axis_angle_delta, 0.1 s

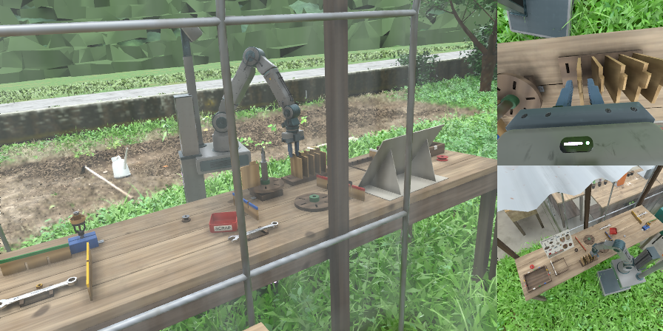R 367 -259 944, 0 0 -100, 97 25 0, 28. Base. Camera -288 -1989 1464, 22 93 -29, 96 -25 -9

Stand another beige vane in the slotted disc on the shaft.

position: -0.1 0.0 -1.3; rotation: -0.32 -0.92 -0.23 0.2
base: 0.0 0.0 0.0
